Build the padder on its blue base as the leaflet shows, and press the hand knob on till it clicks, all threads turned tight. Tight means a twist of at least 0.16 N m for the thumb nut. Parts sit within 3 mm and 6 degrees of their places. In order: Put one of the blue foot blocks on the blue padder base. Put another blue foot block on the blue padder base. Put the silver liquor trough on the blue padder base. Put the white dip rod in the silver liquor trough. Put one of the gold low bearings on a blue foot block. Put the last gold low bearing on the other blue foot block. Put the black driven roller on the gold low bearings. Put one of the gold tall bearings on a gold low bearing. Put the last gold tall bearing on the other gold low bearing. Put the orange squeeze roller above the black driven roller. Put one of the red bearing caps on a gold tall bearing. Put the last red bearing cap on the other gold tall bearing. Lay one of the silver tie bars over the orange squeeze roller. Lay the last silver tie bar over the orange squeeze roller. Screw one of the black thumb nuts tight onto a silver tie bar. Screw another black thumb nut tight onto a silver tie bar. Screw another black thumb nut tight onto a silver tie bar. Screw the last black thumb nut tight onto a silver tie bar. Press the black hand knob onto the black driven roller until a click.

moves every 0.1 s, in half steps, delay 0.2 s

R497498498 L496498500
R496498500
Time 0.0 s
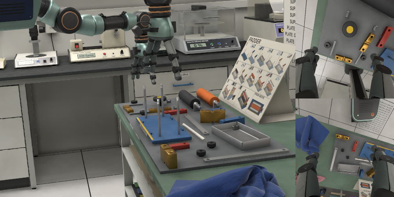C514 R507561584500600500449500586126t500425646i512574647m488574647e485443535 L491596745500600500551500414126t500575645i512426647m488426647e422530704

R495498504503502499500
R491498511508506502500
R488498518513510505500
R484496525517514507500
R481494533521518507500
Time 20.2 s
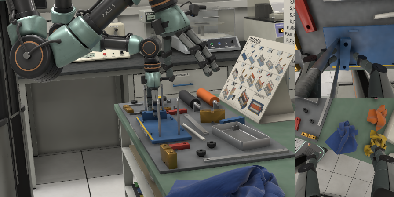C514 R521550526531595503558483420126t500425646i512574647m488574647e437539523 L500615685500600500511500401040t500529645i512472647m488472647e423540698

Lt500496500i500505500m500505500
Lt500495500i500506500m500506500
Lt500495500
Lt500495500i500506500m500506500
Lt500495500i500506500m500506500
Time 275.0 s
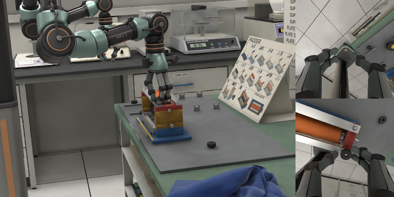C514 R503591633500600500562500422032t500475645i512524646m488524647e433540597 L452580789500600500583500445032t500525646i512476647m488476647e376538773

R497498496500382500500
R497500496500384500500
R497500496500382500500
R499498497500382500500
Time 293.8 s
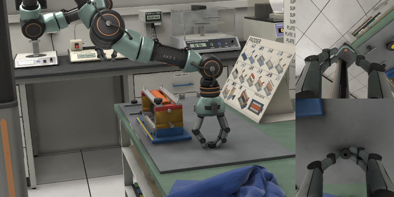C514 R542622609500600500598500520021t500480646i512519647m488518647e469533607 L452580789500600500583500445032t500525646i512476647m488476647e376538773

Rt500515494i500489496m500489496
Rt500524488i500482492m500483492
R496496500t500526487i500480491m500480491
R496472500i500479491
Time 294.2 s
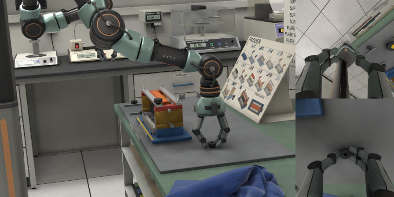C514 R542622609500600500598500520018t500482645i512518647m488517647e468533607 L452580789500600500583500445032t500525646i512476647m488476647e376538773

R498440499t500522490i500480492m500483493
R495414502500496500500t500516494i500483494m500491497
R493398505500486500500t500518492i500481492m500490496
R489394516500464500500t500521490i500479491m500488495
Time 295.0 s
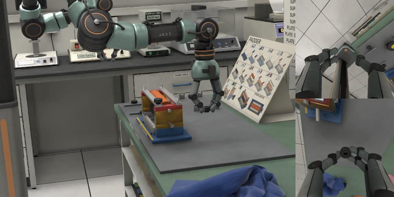C514 R539593614501600500587499548015t500484645i512518647m488513645e461532595 L452580789500600500583500445032t500525646i512476647m488476647e376538773

R479460534501428503500
R479484534502428501500
R478494536502426501500
R475498536499422502500
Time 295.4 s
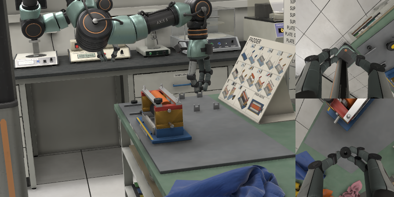C514 R535580621500600500552500585014t500484645i512519647m488513645e460532594 L452580789500600500583500445032t500525646i512476647m488476647e376538773

R476498535500422500500
R476498535500422500500
R475500536500422500500
R477498537500422500500t500523489i500475489m500490496
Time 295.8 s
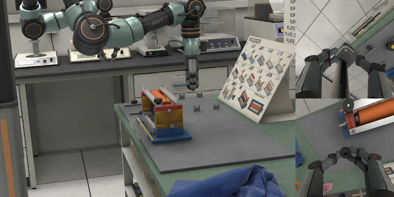C514 R530580629500600500491500600013t500484644i512519647m488510644e457536599 L452580789500600500583500445032t500525646i512476647m488476647e376538773

R478498536500424500500
R479498534500428500500
R479502529499434502500
R485516519500454500500
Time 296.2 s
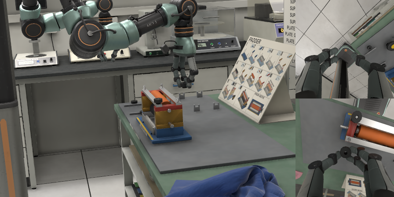C514 R525580637500600500440500580013t500484644i512519647m488510644e453539606 L452580789500600500583500445032t500525646i512476647m488476647e376538773

R492530510500476500500t500520491i500477490m500493498
R496524503500490500500t500518492i500478491m500495499
Rt500516494i500480492m500497499
Rm500496499
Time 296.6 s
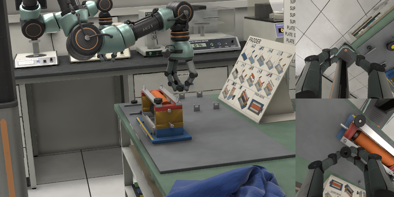C514 R523584640500600500423500564013t500484644i512519647m488511645e451541610 L452580789500600500583500445032t500525646i512476647m488476647e376538773

hold
hold
hold
hold
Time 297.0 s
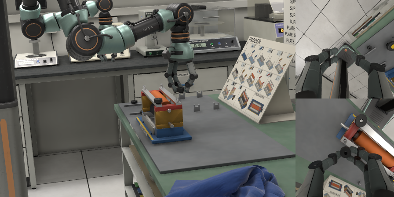C514 R523585640500600500423500564014t500484645i512519647m488511646e451541610 L452580789500600500583500445032t500525646i512476647m488476647e376538773

R485500485503500504500
R476502473502500508500
R481504476
R491506491
R498506499
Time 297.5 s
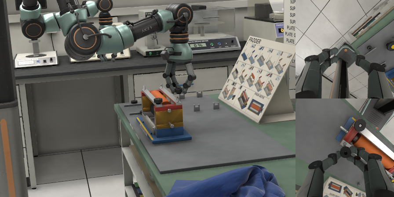C514 R520585637497600501423497564014t500484645i512519647m488511646e450540605 L452580789500600500583500445032t500525646i512476647m488476647e376538773

R499508502
R500510500
R498510499
R497506498
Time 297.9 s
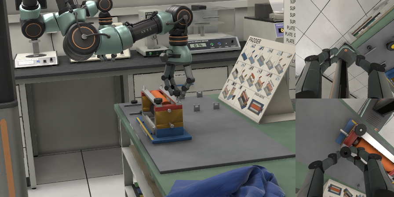C514 R520587636496600501423497564014t500484645i512519647m488511646e450540605 L452580789500600500583500445032t500525646i512476647m488476647e376538773

hold
R498498499
hold
hold
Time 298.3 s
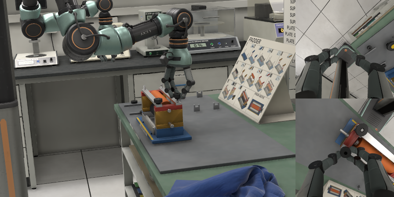C514 R520589636496600501423497564014t500484645i512519647m488511646e449540606 L452580789500600500583500445032t500525646i512476647m488476647e376538773

R498506499
R498512499500508500500
R497508496500546500500
R497502496497586501500
R496500495497608501500t500519491i500478490m500495498
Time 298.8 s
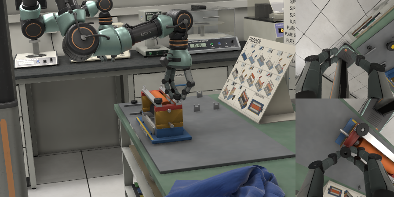C514 R520590636497600501424497565014t500484645i512519647m488511646e449541606 L452580789500600500583500445032t500525646i512476647m488476647e376538773

R496500495497612501500t500521489i500476489m500493497
R495500497496614503500t500524488i500474488m500491497
R493500496496614503500t500523488m500492497
R492500498496612500500
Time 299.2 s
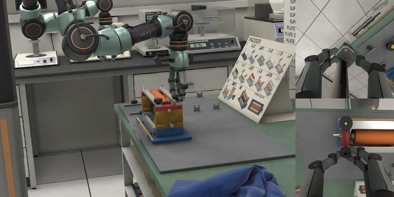C514 R520590635497600501484498599014t500484645i512519646m488511645e449540605 L452580789500600500583500445032t500525646i512476647m488476647e376538773

R491500500496612500500
R493500501496614503500
R492500502496610503500
R491498504497614501500
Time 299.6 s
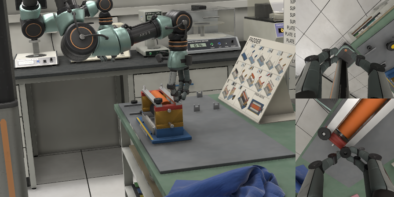C514 R520590634497600501563501578013t500484645i512519646m488511645e448540604 L452580789500600500583500445032t500525646i512476647m488476647e376538773

R493498505497614501500
R494498506496612503500
R494498506496612503500
R496498507497614501500
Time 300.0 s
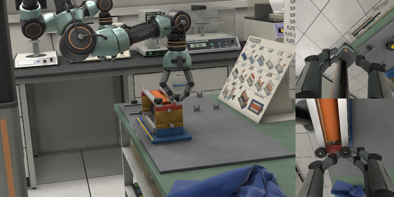C514 R519590634497600501600503508013t500484645i512518646m488510645e447540603 L452580789500600500583500445032t500525646i512476647m488476647e376538773

R498498508497614501500
R498498508496612503500
R500498509496612503500
R501498507497614501500
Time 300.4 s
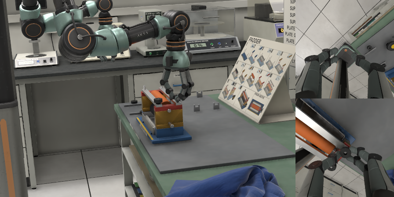C514 R518590635497600501574503433013t500484645i512519646m488511645e447540604 L452580789500600500583500445032t500525646i512476647m488476647e376538773

R503498506496612500500
R503498506497610501500
R504498505497612501500
R505498503497614501500
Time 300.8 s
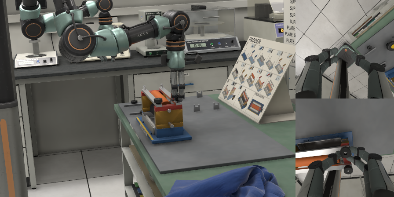C514 R518590636497600500492500400013t500484645i512519646m488511645e447541606 L452580789500600500583500445032t500525646i512476647m488476647e376538773

R505498503497606501500
R503498502497570501500
hold
hold
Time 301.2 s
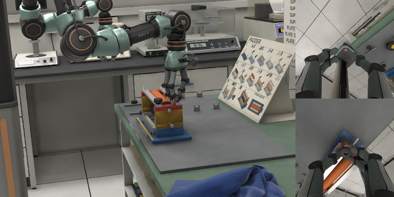C514 R519590637496600501425498434013t500485645i512519646m488511645e448541607 L452580789500600500583500445032t500525646i512476647m488476647e376538773

hold
R500498500501502498500t500512495i500485495m500496499
Rt500499500i500499500m500499500
R500498496500502496500t500498500i500501500m500501500
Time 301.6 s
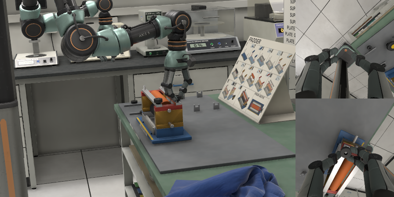C514 R519590637496600501421498439013t500485644i512519646m488511646e448541607 L452580789500600500583500445032t500525646i512476647m488476647e376538773

R502500492498492492500t500497500i500502500m500502500
R504500493498452495500t500497500i500503500m500504500
R503500495499410497500t500494500i500506500m500510500
R501500494501388498500i500506500m500511500
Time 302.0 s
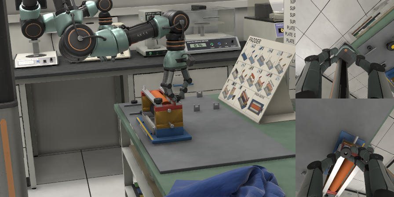C514 R519590637500600500424500435019t500481645i512522647m488513646e447541606 L452580789500600500583500445032t500525646i512476647m488476647e376538773

R500500496500384500500i500503500m500511500
R499500497500382500500i500498500m500509501
R496498500500382500500t500499501m500502501
R494498499500382500500m500498501
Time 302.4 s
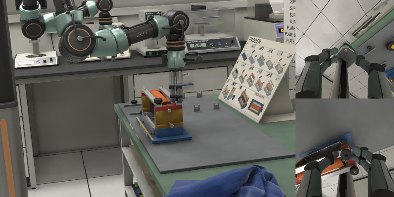C514 R519591636500600500493500400032t500476645i512527647m488525646e446541606 L452580789500600500583500445032t500525646i512476647m488476647e376538773

R495498497500386500500m500497500
R495498497500382500500
R497498496500382500500
R497500496500382500500m500499500
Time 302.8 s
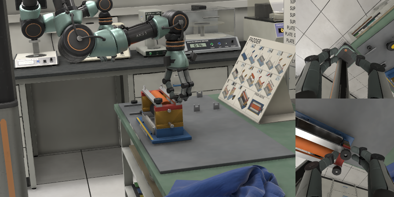C514 R519590636500600500570500429032t500475646i512524647m488525647e446541605 L452580789500600500583500445032t500525646i512476647m488476647e376538773

R499500497500386500500
R498498499500382500500
R499496497500382500500
R499498497500382500500
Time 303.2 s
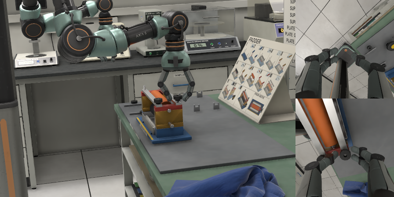C514 R519591636500600500600500506031t500475646i512524647m488524647e446541605 L452580789500600500583500445032t500525646i512476647m488476647e376538773

R499498497500384500500
R499498497500382500500
R499498497500384500500
R501500498500382500500
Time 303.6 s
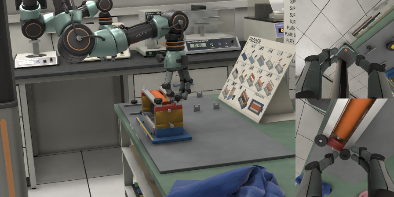C514 R519590635500600500561500579031t500475646i512524647m488524647e446541604 L452580789500600500583500445032t500525646i512476647m488476647e376538773

R501498498500384500500
R500498500500384500500
R500498500500384500500
R500498500500382500500
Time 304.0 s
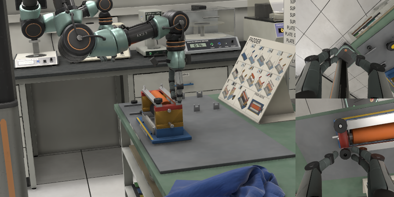C514 R519590635500600500480500598031t500475646i512524647m488524647e446541604 L452580789500600500583500445032t500525646i512476647m488476647e376538773

R500498500500382500500
R499500502500382500500
R499500502500384500500
R497498501498386499500
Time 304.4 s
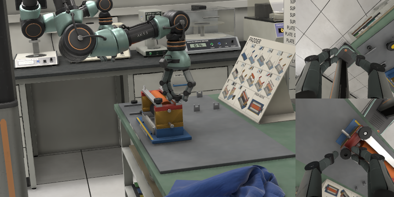C514 R520590635500600500413500549031t500475646i512524647m488524647e447541604 L452580789500600500583500445032t500525646i512476647m488476647e376538773

R497498501498418499500
R497498501500462500500
hold
hold
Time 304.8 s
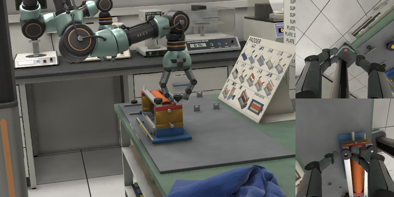C514 R520591636500600499401500484031t500475646i512524647m488524647e446541605 L452580789500600500583500445032t500525646i512476647m488476647e376538773

Rt500503500i500498500m500498500
Rt500506500i500495500m500494500
Ri500495500
R496498500t500506500i500495500m500494500
Rt500506500i500494500m500494500
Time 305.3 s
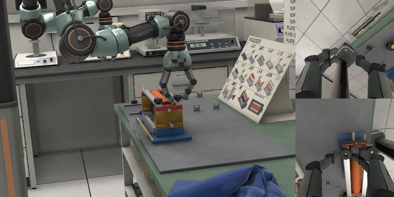C514 R520591636500600500401500483027t500478646i512522647m488522647e447541605 L452580789500600500583500445032t500525646i512476647m488476647e376538773

Rt500501500i500500499m500494500
Rt500504498i500498499m500498499
Rt500514494i500490496m500491496
Rt500521491i500484495m500486494
R498498499i500485495
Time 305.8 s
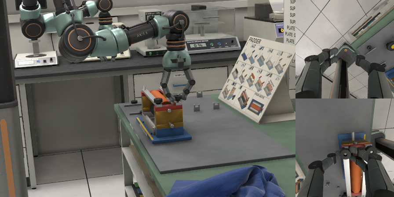C514 R519590636500600500401500483019t500482646i512519647m488517647e446541605 L452580789500600500583500445032t500525646i512476647m488476647e376538773

Rt500519492
R498498499500534500500
R497498498500580500500t500519491m500486494
R497498498501606498500i500485494
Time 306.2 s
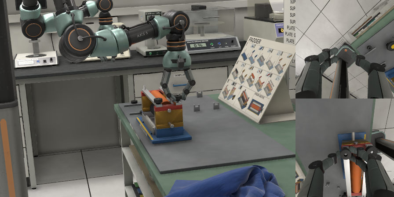C514 R520591636500600500401500483016t500483645i512518646m488516646e446541605 L452580789500600500583500445032t500525646i512476647m488476647e376538773

R497498498501616498500t500520490m500485494
R497498498500616500500t500524488i500482493m500483493
R495496497500618500500t500525487i500481492m500482492
R494496499500616500500
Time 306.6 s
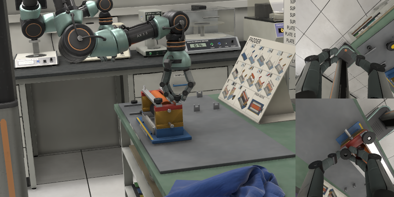C514 R520591635500600500413500549016t500483645i512517646m488516646e446541605 L452580789500600500583500445032t500525646i512476647m488476647e376538773

R494496499500616500500
R495496502500616500500i500481493
R495496502500616500500
R495496502501616498500
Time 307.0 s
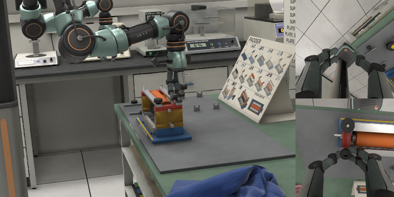C514 R519591635500600500479500598015t500484645i512517646m488516646e446541604 L452580789500600500583500445032t500525646i512476647m488476647e376538773

R494496503501616498500
R495496504500616500500
R495496504500616500500
R497496505500614500500
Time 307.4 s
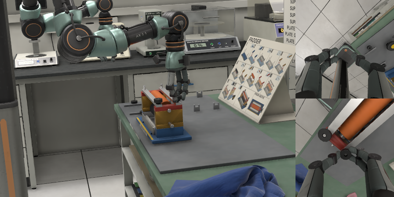C514 R519591635500600500568500573015t500484645i512517646m488516646e446541604 L452580789500600500583500445032t500525646i512476647m488476647e376538773

R497496505501618498500
R497496505501616498500
R500496504500616500500
R500496504500618500500
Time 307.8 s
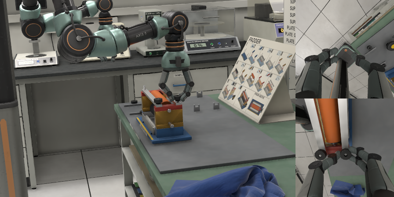C514 R518591635500600500600500508015t500484645i512517646m488516646e445541605 L452580789500600500583500445032t500525646i512476647m488476647e376538773

R500496504501616498500
R501496503501616498500
R501496503500616500500
R502496501500618500500
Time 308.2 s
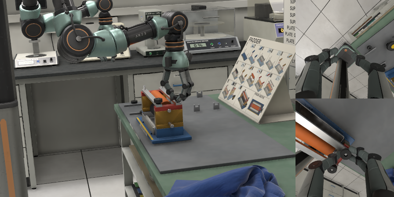C514 R518591636500600500564500424015t500484645i512518646m488516646e445541605 L452580789500600500583500445032t500525646i512476647m488476647e376538773

R502496501500616500500
R502496501500618500500
R501496498501614498500
R501496498501616498500
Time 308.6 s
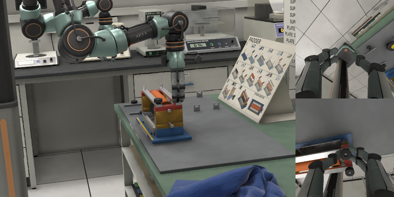C514 R519591636500600500495500400015t500484645i512518646m488516646e446541606 L452580789500600500583500445032t500525646i512476647m488476647e376538773

R501496498500594500500
R498496499500550500500
hold
hold
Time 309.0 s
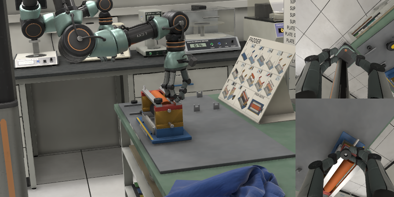C514 R519591636500600500425500433015t500484645i512518646m488516646e446541606 L452580789500600500583500445032t500525646i512476647m488476647e376538773

R498496499500500500500
hold
Rt500514494i500489496m500489496
R498496499500502500500t500501500i500499500m500499500
Rt500499500i500501500m500501500
Rt500498500i500502500m500502500
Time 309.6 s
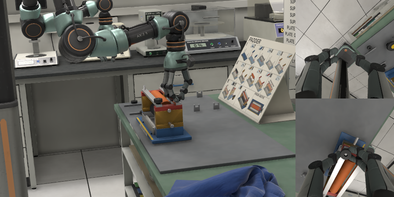C514 R519591636500600500421500438016t500484645i512518646m488516646e446541606 L452580789500600500583500445032t500525646i512476647m488476647e376538773

R498498499501480498500t500497499i500503499m500503499
R497498501500436500500t500494500i500506500m500505500
R496498500500400500500t500494500i500506500m500506500
R496500500500386500500i500503500m500506500
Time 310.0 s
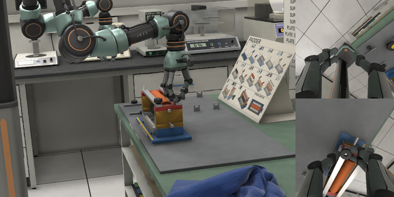C514 R519591636500600500428500430022t500480645i512521646m488519646e446541606 L452580789500600500583500445032t500525646i512476647m488476647e376538773

R496500500500384500500m500502500
R496498500500384500500i500499500
R497498498500382500500
R497498498500384500500
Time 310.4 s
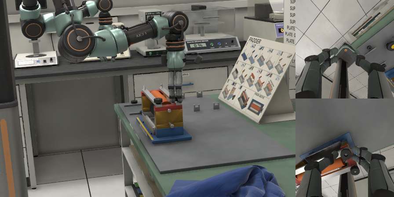C514 R519591636500600500491500400032t500475645i512525646m488525646e446541606 L452580789500600500583500445032t500525646i512476647m488476647e376538773

R497498498500384500500
R497498498500384500500
R497498498500384500500
R497498496500382500500
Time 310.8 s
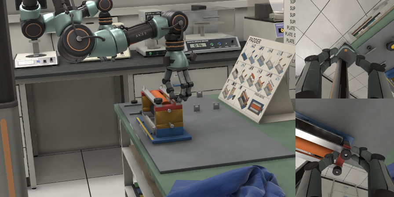C514 R519591636500600500570500428032t500475645i512524647m488524646e446541605 L452580789500600500583500445032t500525646i512476647m488476647e376538773

R497498496500384500500
R499498497500386500500
R499498497500384500500
R499498497500382500500
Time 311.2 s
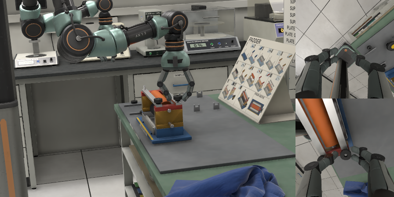C514 R518591636500600500600500505032t500475645i512524647m488524646e445541605 L452580789500600500583500445032t500525646i512476647m488476647e376538773

R499500497500384500500
R499500497500382500500
R501498498500384500500
R501498498500384500500
